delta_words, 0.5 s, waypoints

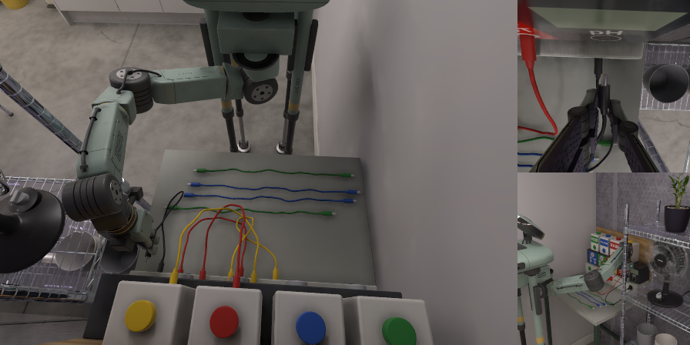R -278 659 142, 0 100 -10, -100 0 3, 12. Base. Camera 802, -2 89 45, 100 2 0

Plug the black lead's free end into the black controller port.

R left 1 down 6 near 23 tipaway 0 close 12 B500500500
